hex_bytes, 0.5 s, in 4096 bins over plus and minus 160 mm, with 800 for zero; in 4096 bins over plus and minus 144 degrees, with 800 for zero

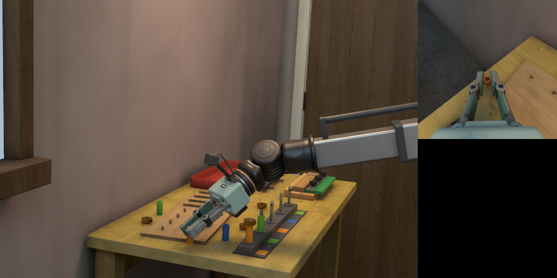R -19 402 1254, -71 58 -40, -49 0 87, 13. Camera 1220, 1 17 99, 100 -4 0

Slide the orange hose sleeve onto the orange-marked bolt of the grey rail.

6C88CB30A7C37FF82DE88
